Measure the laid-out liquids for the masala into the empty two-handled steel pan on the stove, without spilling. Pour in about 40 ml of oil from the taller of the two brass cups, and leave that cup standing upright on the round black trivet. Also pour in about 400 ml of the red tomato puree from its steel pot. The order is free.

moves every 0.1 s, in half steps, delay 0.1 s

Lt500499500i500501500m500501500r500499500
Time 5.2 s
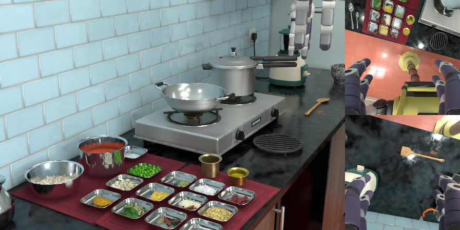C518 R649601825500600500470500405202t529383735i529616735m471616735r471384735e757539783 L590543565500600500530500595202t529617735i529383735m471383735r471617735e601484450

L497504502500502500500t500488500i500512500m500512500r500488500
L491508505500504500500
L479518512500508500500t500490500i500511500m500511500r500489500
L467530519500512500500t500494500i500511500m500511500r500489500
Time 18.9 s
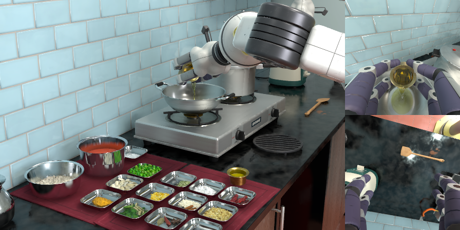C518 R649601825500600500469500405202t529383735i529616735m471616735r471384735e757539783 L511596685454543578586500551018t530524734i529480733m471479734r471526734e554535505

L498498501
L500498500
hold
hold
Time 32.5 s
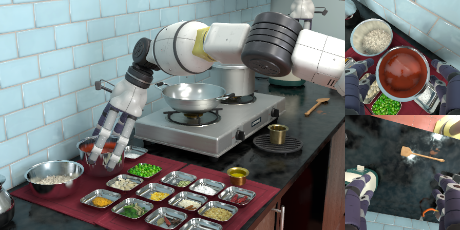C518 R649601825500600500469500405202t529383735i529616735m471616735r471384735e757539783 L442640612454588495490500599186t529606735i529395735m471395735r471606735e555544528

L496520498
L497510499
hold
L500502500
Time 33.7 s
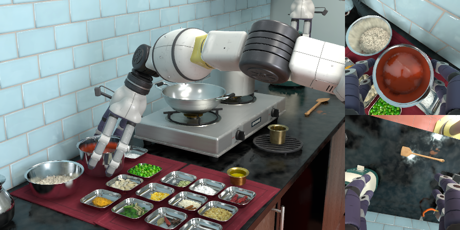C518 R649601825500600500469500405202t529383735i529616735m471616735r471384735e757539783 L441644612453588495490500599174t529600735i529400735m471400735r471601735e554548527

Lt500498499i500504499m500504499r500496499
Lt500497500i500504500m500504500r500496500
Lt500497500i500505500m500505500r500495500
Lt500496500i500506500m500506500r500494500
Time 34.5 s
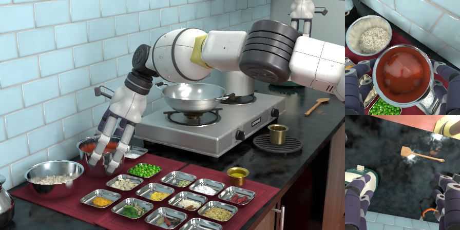C518 R649601825500600500469500405202t529383735i529616735m471616735r471384735e757539783 L441644612453588495490500599154t529592734i529412734m471412734r471589734e554548527

Lt500496500i500506500m500506500r500494500
Lt500501500i500506500m500506500r500494500
L500500500t500501500i500506500m500506500r500494500
Li500506500m500506500r500494500
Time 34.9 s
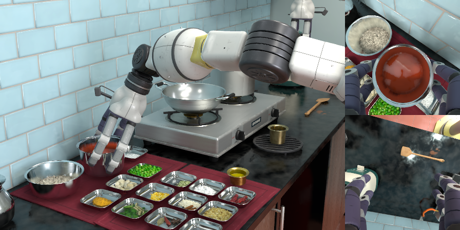C518 R649601825500600500469500405202t529383735i529616735m471616735r471384735e757539783 L441644612453588495490500599146t529591734i529419734m471419734r471581734e554548527

Li500506500m500506500r500494500
Li500501500m500506500r500499500
Lm500506500
Lt500490501i500506501r500495501
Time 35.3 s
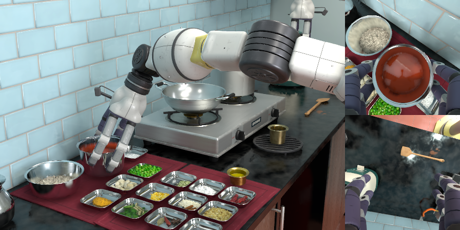C518 R649601825500600500470500405202t529383735i529616735m471616735r471384735e757539783 L441644612453588495490500599144t529592734i529422734m471425734r471578734e554548527

Lt500484501i500514500m500512500r500485500
Lt500479501i500523500m500520500r500477500
Lt500480501i500526499m500524499r500476499
Lm500525499
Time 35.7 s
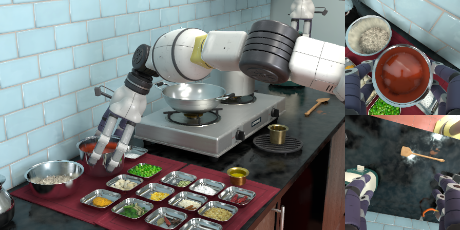C518 R649601825500600500469500405202t529383735i529616735m471616735r471384735e757539783 L441644612453588495490500599139t530587734i529422734m471425734r471575735e554548527

Li500525499
hold
hold
L500492500m500524499
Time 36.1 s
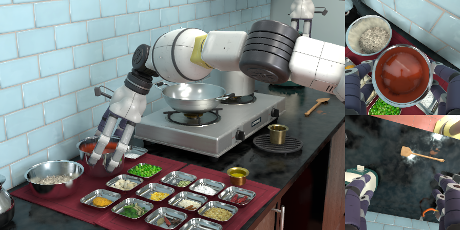C518 R649601825500600500469500405202t529383735i529616735m471616735r471384735e757539783 L441644612454588495490500599139t530587734i529422734m471425734r471575735e554548527

L500482500
L500464500
L500440500
L504420502
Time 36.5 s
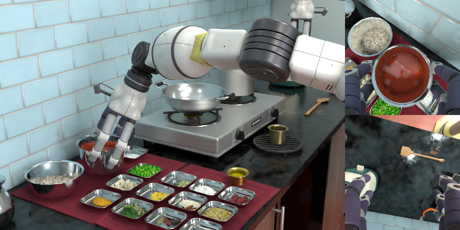C518 R648601825500600500470500405202t529383735i529616735m471616735r471384735e757539783 L441641612453588495490500599138t530586734i529422734m471425734r471575735e554547527

L508404507500502500500
L510400510499512503500
L511402512500524504500
L513402511500532504500
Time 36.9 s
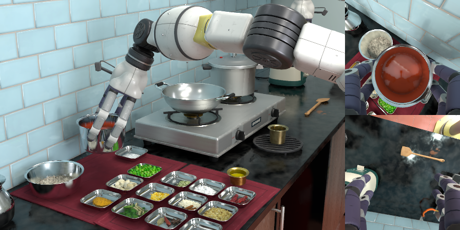C518 R649601825500600500469500405202t529383735i529616735m471616735r471384735e757539783 L442622614452588498496500600138t530586734i529422734m471425734r471575735e556539525

L514400513502536503500
L520398519502536503500
L524398521503536505500e509458458
L529406532503536505500e512464464
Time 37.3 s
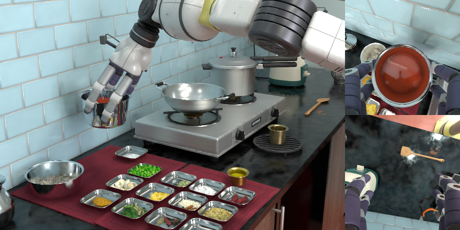C518 R649601825500600500470500405202t529383735i529616735m471616735r471384735e757539783 L445603617450586511522500598138t530586734i529422734m471425734r471575735e557530515

L533418539503536505500e508474470
L545432555505536504500e506480478
L553444564506534506500e505484481
L563460575506532506500e503490489
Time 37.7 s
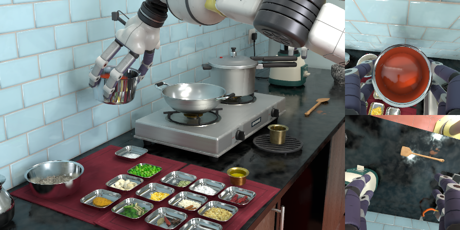C518 R649601825500600500469500405202t529383735i529616735m471616735r471384735e757539783 L452588626451584524544500590138t530586734i529422734m471425734r471575735e559523508

L567474577506530506500e502496495
L567484582507530505500
L567492582507528505500
L567494582507526505500e499502510
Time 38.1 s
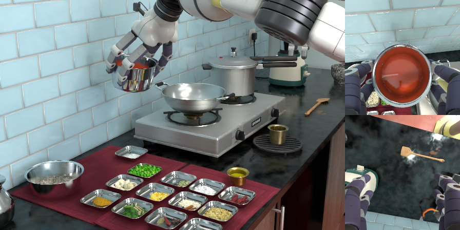C518 R649601825500600500469500405202t529383735i529616735m471616735r471384735e757539783 L467582645454580539565500576138t530586734i529422734m471425734r471575735e560522507

L570498582507524505500e501502513
L570500582510520506500e501502513
L569504581513516506500
L569504581513514506500t500480501i500527499m500526499r500476499
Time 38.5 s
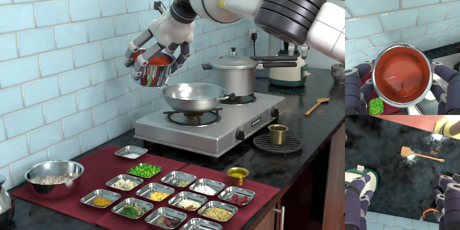C518 R649601825500600500469500405202t529383735i529616735m471616735r471384735e757539783 L481583663457576549576500565138t530586734i529422734m471425734r471575735e560523511

L569506581511514507500
L564506576510514506500
L561508571510514506500
L551506561509512504500e501504522
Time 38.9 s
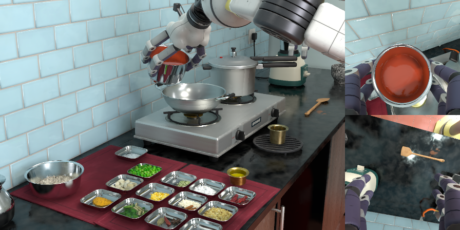C518 R649601825500600500469500405202t529383735i529616735m471616735r471384735e757539783 L493584678458570558581500558138t530586734i529422734m471425735r471574735e560523516

L547504554509510504500e503502521
L534500540506508503500e502502515
L528502530505508502500e500506512
L518498520505506502500
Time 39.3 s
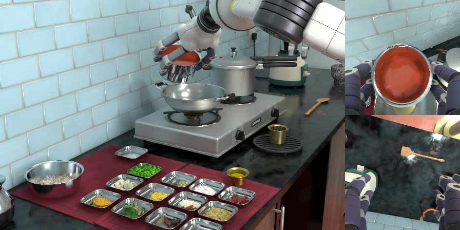C518 R649601825500600500469500405202t529383735i529616735m471616735r471384735e757539783 L504586691461566564585500552138t530585734i529422734m471424735r471574735e561524521

L510498510
L505494504
hold
hold
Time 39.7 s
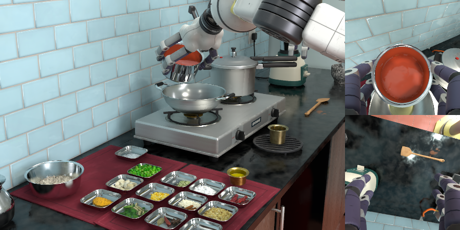C518 R649601825500600500469500405202t529383735i529616735m471616735r471384735e757539783 L506586694461564566586500551138t530585734i529422734m471424735r471574735e561524523

hold
hold
hold
hold
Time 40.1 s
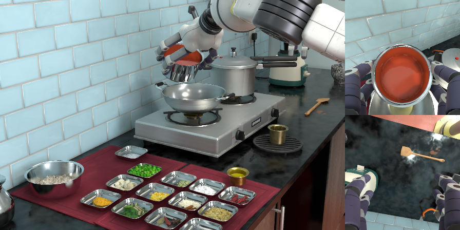C518 R649601825500600500469500405202t529383735i529616735m471616735r471384735e757539783 L506586694462564566586500550138t530585734i529422734m471424735r471574735e561525522

hold
hold
hold
L501500497507500505500
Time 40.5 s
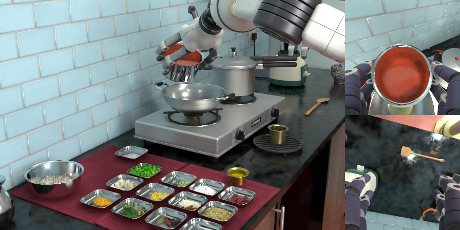C518 R649601825500600500469500405202t529383735i529616735m471616735r471384735e757539783 L506586694462564566586500550138t530585734i529422734m471424735r471574735e561525522

L501502497512500509500
L502502495518500511500
L504496495517500509500
L506496494513502506500
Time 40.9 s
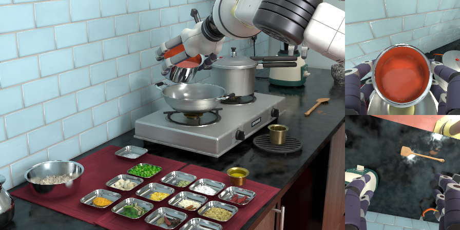C518 R649601825500600500470500405202t529383735i529616735m471616735r471384735e757539783 L505587694457555572586500551138t530585734i529422734m471424735r471574735e561524519

L502494496507502505500
L503496498506500503500
L503496498506500503500
L503498498506500503500
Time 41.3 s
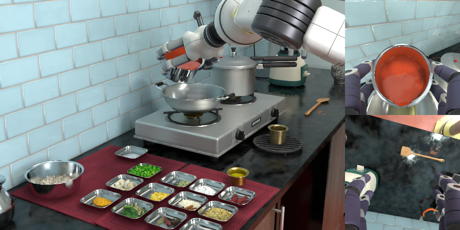C518 R649601825500600500469500405202t529383735i529616735m471616735r471384735e757539783 L506586693456549575586500551138t530585734i529422734m471424735r471574735e559526515

L501498497506500503500e492512491
L501498497506500503500e491514489
L502494496506502503500e490516487
L504496495506502503500
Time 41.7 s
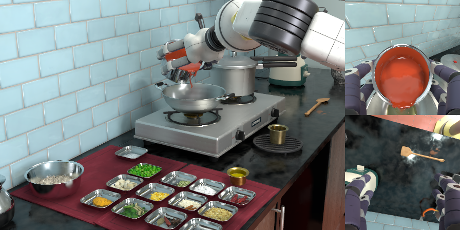C518 R649601825500600500469500405202t529383735i529616735m471616735r471384735e757539783 L506586693455544577586500551138t530585734i529422734m471424735r471574735e557529513

L502498496507500505500
L501500497507500505500
L502496499507500505500
L502496496506500503500
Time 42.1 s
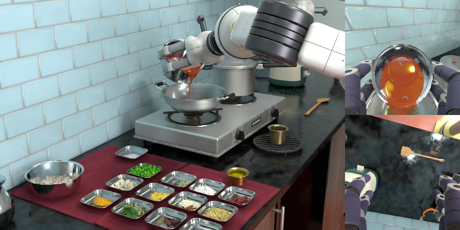C518 R649601825500600500469500405202t529383735i529616735m471616735r471384735e757539783 L506586693453539579586500551138t530585734i529422734m471424735r471574735e555534510

L503496498506500503500
L503498498506502503500
L503500498507502505500e490530490
L501498497507500505500
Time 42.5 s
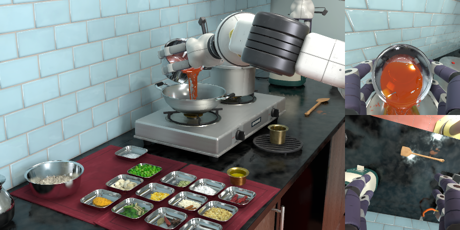C518 R649601825500600500469500405202t529383735i529616735m471616735r471384735e757539783 L506586693453535581586500550138t530585734i529422734m471424735r471574735e553540508

L501498497507500505500
L501498497506500503500
L502500496508500502500
L503498498509500504500
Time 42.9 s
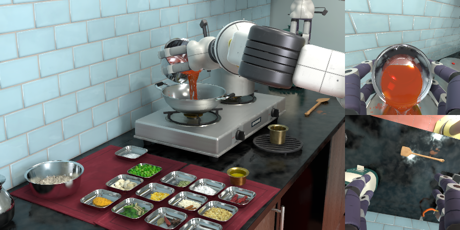C518 R649601825500600500470500405202t529383735i529616735m471616735r471384735e757539783 L506586692452530582586500551138t530585734i529422734m471424735r471574735e551546506

L502500496507500505500
L501498497507500505500
L502498496506502503500
L503500498506502503500
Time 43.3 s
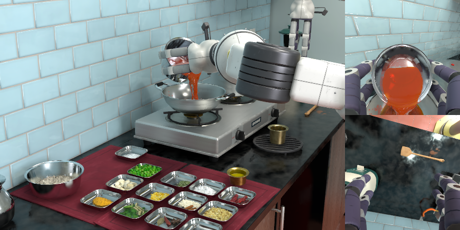C518 R649601825500600500469500405202t529383735i529616735m471616735r471384735e757539783 L507586692451524584586500551138t530585734i529422734m471424735r471574735e549554504

L502500496507500505500
L503500498507500505500
L503500498507500505500
L504500500509500504500e493576495
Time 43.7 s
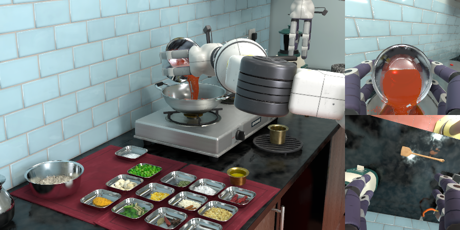C518 R649601825500600500469500405202t529383735i529616735m471616735r471384735e757539783 L507586691450518585586500550138t530585734i529422734m471424735r471574735e547561502

L503500498e492612493
L498502497505500502500
hold
hold
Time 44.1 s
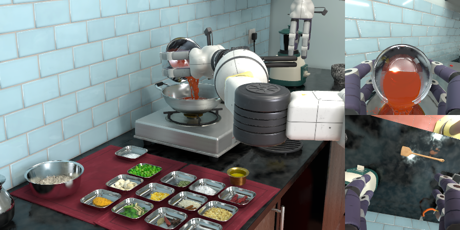C518 R648601825500600500470500405202t529383735i529616735m471616735r471384735e757539783 L507585691450515585586500551138t530585734i529422734m471424735r471574735e546577501

hold
L500500500
hold
hold
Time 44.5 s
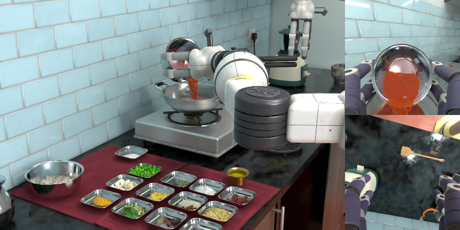C518 R649601825500600500469500405202t529383735i529616735m471616735r471384735e757539783 L507586691450514586586499550138t530585734i529422734m471424735r471574735e546578501

hold
hold
hold
hold
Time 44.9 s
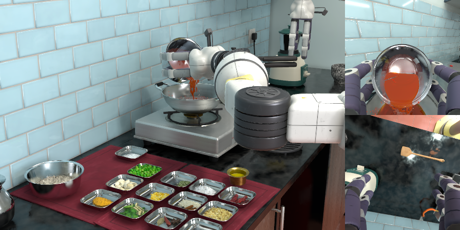C518 R649601825500600500469500405202t529383735i529616735m471616735r471384735e757539783 L507586691450514586586499550138t530585734i529422734m471424735r471574735e546579501

hold
hold
L500496500495500498500
L499494503490500494500
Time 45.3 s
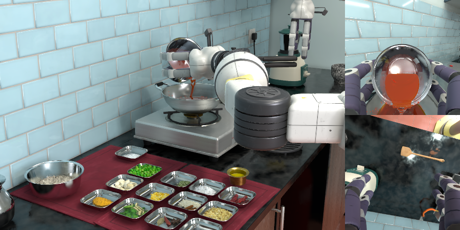C518 R649601825500600500469500405202t529383735i529616735m471616735r471384735e757539783 L507586691450514586586499550138t530585734i529422734m471424735r471574735e546579501

L497486506480500489500e504422516
L495486507472500484500e510402529
L493484508467500482500e518376536
L496490509466500480500e526370545
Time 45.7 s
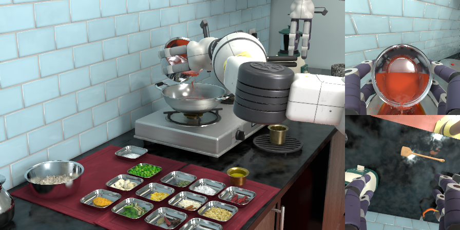C518 R649601825500600500469500405202t529383735i529616735m471616735r471384735e757539783 L506585692452528583586500550138t530585734i529422734m471424735r471574735e547565504

L495490507466498480500e531384554
L497494506466498480500
L498498504466498480500
L494496497466498480500
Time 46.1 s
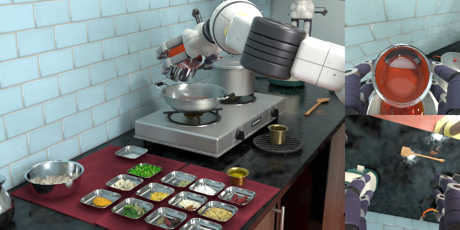C518 R649601825500600500469500405202t529383735i529616735m471616735r471384735e757539783 L506585693458553573586500550138t530585734i529422734m471424735r471574735e553543514

L474492471472496484500
L452488440479492487500
L434488416486486492500
L428488410493482495500
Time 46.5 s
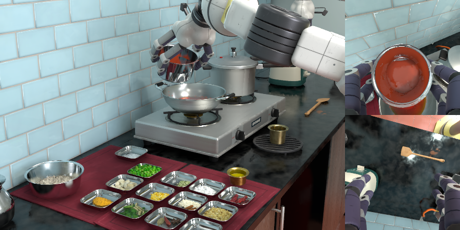C518 R649601825500600500469500405202t529383735i529616735m471616735r471384735e757539783 L499585685464573558585499553138t530585734i529422734m471424735r471574735e556537523

L430488413494482497500
L430488413494482497500
L431488415494484497500e501486461
L429492411494482497500
